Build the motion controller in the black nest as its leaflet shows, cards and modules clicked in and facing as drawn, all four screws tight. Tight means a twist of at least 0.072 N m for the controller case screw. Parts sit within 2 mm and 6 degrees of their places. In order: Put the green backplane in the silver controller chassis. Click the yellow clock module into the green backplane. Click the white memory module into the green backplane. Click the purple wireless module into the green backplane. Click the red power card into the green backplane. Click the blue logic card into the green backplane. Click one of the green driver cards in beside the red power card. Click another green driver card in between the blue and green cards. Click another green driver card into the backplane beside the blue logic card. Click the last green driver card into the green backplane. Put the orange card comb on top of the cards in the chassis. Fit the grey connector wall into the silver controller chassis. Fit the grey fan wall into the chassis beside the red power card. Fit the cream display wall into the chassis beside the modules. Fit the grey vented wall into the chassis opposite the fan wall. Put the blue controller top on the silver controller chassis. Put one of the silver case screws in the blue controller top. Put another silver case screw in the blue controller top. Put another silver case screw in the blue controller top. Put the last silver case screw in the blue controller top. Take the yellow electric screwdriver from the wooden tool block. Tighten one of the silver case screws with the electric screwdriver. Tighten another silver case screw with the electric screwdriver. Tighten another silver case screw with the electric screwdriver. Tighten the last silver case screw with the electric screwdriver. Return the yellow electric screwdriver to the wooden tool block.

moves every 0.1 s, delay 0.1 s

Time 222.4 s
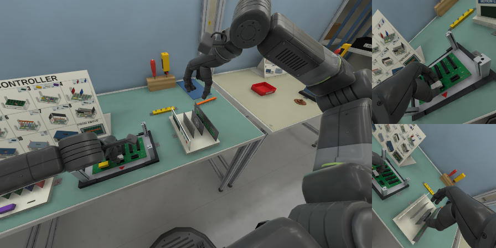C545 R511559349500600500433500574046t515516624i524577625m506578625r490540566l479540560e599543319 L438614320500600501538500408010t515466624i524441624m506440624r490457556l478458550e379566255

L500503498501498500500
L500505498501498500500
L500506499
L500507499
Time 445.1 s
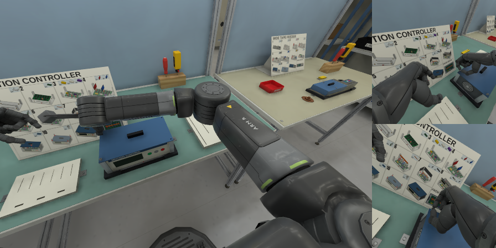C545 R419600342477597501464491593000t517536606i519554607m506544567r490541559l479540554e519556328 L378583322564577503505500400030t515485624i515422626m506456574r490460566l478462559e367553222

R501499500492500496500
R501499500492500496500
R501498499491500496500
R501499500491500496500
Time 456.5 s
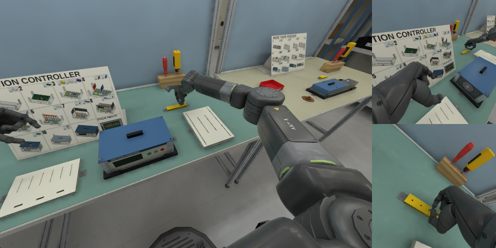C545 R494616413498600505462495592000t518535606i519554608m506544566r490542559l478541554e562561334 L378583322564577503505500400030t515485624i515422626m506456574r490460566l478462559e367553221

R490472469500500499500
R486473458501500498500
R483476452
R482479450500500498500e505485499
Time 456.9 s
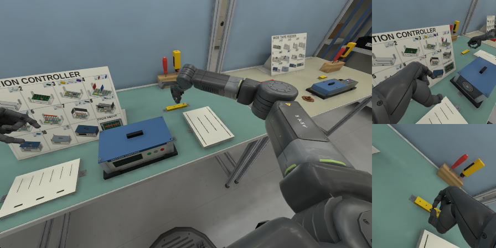C545 R488605398500600507461494592000t518535606i519554608m506544566r490542559l478541554e567556333 L378583322564577503505500400030t515485624i515422626m506456574r490460566l478462559e367553221

R482480450500500497500
R482480449500500497500
R482482449
R483487452500500498500
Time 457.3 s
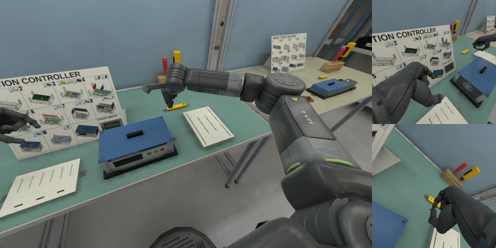C545 R480598377503600507461494592000t518535606i519554608m506544566r490542559l478541554e567551333 L378583322564577503505500400030t515485624i515422626m506456574r490460566l478462559e367553222

R485494457
R490505471499500498500
R497513488499500499500e493503501
R500511497e499501500
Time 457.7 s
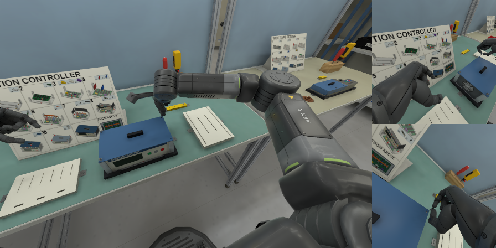C545 R476599365505600507461495592000t518535606i519554608m506544566r490542559l478541554e563550334 L378583322564577503505500400030t515485624i515422626m506456574r490460566l478462559e367553222

Re499500500
hold
hold
hold
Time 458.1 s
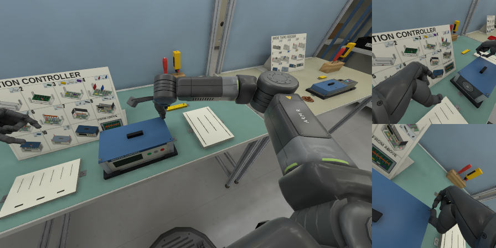C545 R475600365505600507461496592000t518535606i519554608m506544566r490542559l478541554e563551334 L378583322564577503505500400030t515485624i515422626m506456574r490460566l478462559e367553222

hold
R502500500498500500500
R502500500496500499500
R502501500496500499500
hold
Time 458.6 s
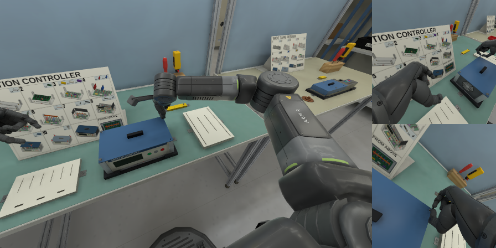C545 R476601365506600503461499592000t518535606i519554608m506544566r490542559l478541554e562551334 L378583322564577503505500400030t515485624i515422626m506456574r490460566l478462559e367553222

R502501500499500500500
R502501499
R502501499
hold
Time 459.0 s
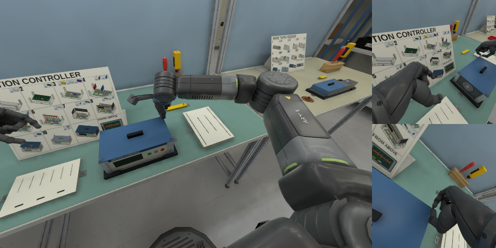C545 R476601365506600502461501592000t518535606i519554608m506544566r490542559l478541554e562551334 L378583322564577503505500400030t515485624i515422626m506456574r490460566l478462559e367553222

hold
hold
R501499500
R501499500499500500500
hold
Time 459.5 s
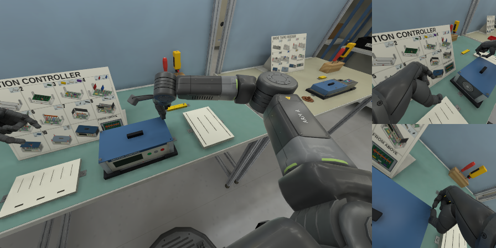C545 R476602365506600502461501592000t518535606i519554608m506544566r490542559l478541554e562551334 L378583322564577503505500400030t515485624i515422626m506456574r490460566l478462559e367553222

R501500499
R501501499
R501501499
R501501500
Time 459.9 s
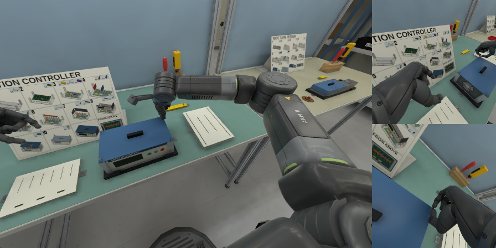C545 R476602365506600501461502592000t518535606i519554608m506544566r490542559l478541554e562551334 L378583322564577503505500400030t515485624i515422626m506456574r490460566l478462559e367553222

R501501500
hold
Rt502503499i500496498
hold
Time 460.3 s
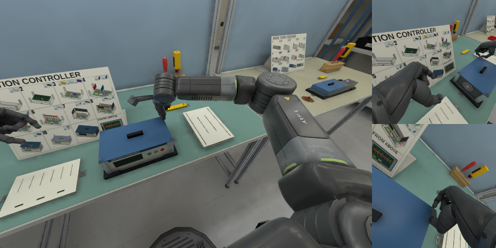C545 R476603365506600501461502592000t517535606i519554608m506544566r490542559l478541554e562552334 L378583322564577503505500400030t515485624i515422626m506456574r490460566l478462559e367553222

hold
Rt500502499i500499499
Rt499500500i501500500
Rt499499500i500501500
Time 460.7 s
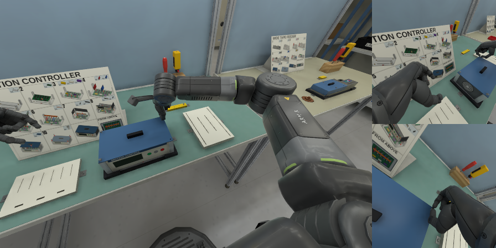C545 R476603365506600501461502592000t518535607i519554608m506544566r490542559l478541554e562552334 L378583322564577503505500400030t515485624i515422626m506456574r490460566l478462559e367553222

Rt499498500i500502500
Rt500497500i499505500m500500501r500500501l500500501
Rt500497500i499507500m500499503r500500502
Rt500499500m500499505l500500503
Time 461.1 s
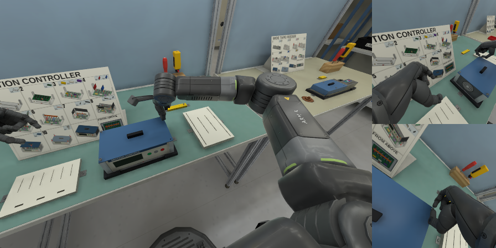C545 R476603365506600501461502592003t518533606i519557608m506544567r490542560l478541554e562552334 L378583322564577503505500400030t515485624i515422626m506456574r490460566l478462559e367553222

Rm500500505r500500502l500500502
R502495500m500500504r500500502
R503487502l500500502
R507485511m500500502r500500502
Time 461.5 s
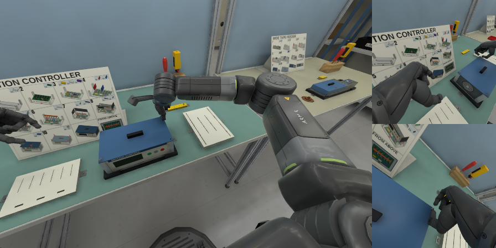C545 R476602365506600501461502592005t518532606i518562608m506544573r490542562l478541556e562551334 L378583322564577503505500400030t515485624i515422626m506456574r490460566l478462559e367553222

R513492524501500501500
R520504537501500502500r500500502l500499501
R525513546501500503500e514509498
R527518551501500503500r500499501e512510498
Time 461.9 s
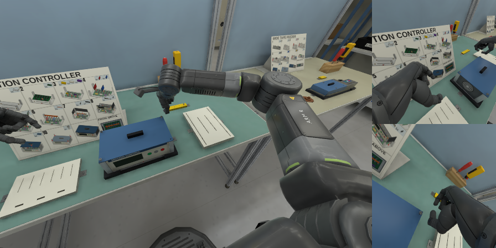C545 R481600377505600502461500592006t518532606i518562608m506544574r490541564l478540559e567552334 L378583322564577503505500400030t515485624i515422626m506456574r490460566l478462559e367553222

R527521552502500503500r500499501l501499501e507512499
R528522552502500503500r500499501
R528522552502500503500
R526521549
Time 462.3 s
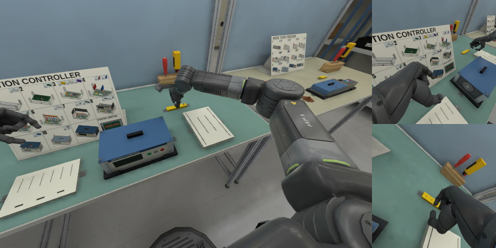C545 R492609399501600503461498592006t518532606i518562608m506544574r490540566l479539560e569558333 L378583322564577503505500400030t515485624i515422626m506456574r490460566l478462559e367553222

R523521545502500502500
R517520533502500502500
R510518519
R504512508
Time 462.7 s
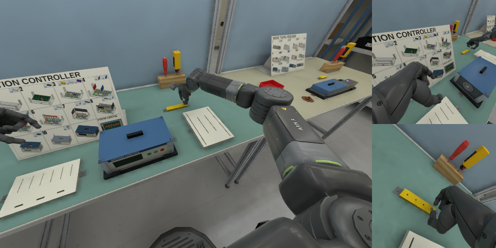C545 R500618415498600504461496592006t518532606i518562608m506544574r490540566l479539560e564563333 L378583322564577503505500400030t515485624i515422626m506456574r490460566l478462559e367553221

R502505502
hold
hold
R500504500
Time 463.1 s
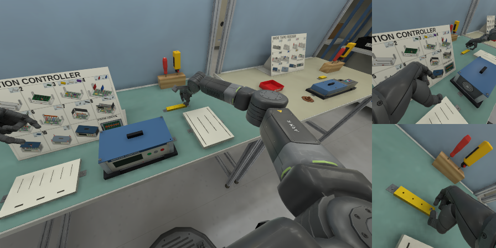C545 R501620417498600505461495592006t518532606i518562608m506544574r490540566l479539560e564564333 L378583322564577503505500400030t515485624i515422626m506456574r490460566l478462559e367553221

R500509500
Rt500505500i500495500
R501502499
Ri501495500
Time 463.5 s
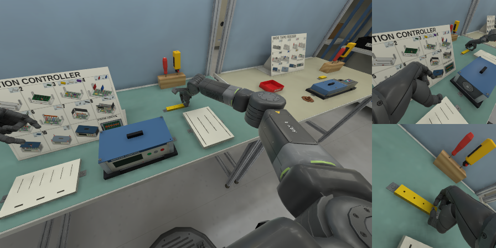C545 R501623417498600505461495592000t518536606i518558608m507544574r490540566l479539560e563566333 L378583322564577503505500400030t515485624i515422626m506456574r490460566l478462559e367553221

Ri501495500
Rt500499500i500499500
Rt500499499i500498499m500500499l500500499
Rt500500498i500498498m500500497r500500497l500500497
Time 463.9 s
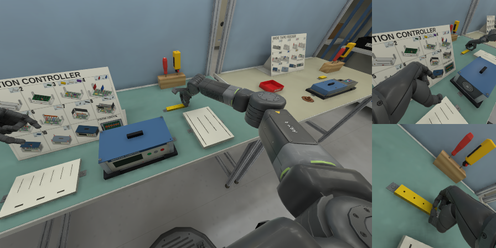C545 R501623417498600505461495592000t518536607i519556608m507544574r490540566l479539559e563566333 L378583322564577503505500400030t515485624i515422626m506456574r490460566l478462559e367553221

Rt500502498i500496498
Rt500503499i500497499m500500497r500500497l501500497
Rm500500497r500500497l501501498
Rt501503499m500500497l500501498
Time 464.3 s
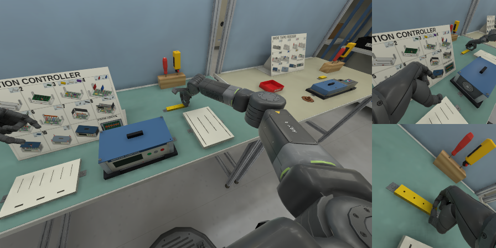C545 R501623417498600505461495592000t517536606i519555608m507544570r491540562l479539556e563566333 L378583322564577503505500400030t515485624i515422626m506456574r490460566l478462559e367553221

Rm500500497r499501498l500501498
Rm500500497r499501498
hold
R501498499
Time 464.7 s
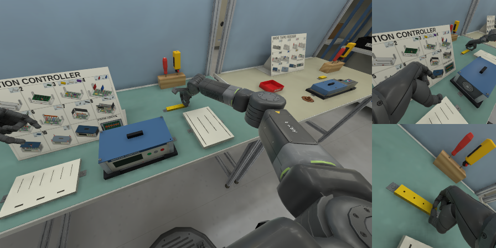C545 R501623417498600505461495592000t518536606i519555608m507544566r490541560l479541554e563566333 L378583322564577503505500400030t515485624i515422626m506456574r490460566l478462559e367553221

R501496499
R501494500
R501492500
R501492499
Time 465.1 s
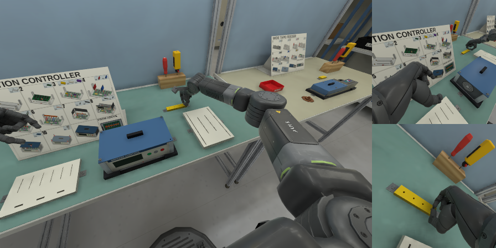C545 R501621417498600505461495592000t518536606i519555608m507544566r490541559l479541554e563565333 L378583322564577503505500400030t515485624i515422626m506456574r490460566l478462559e367553221

R501492499
R501494499
hold
hold
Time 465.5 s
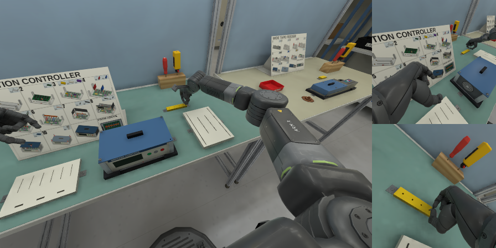C545 R501619417498600505461495592000t518536606i519555608m507544566r490541559l479541554e564564333 L378583322564577503505500400030t515485624i515422626m506456574r490460566l478462559e367553221

R501490498e502493500
R500480493e506488500
R498474477e518485498
R495475460499500500500
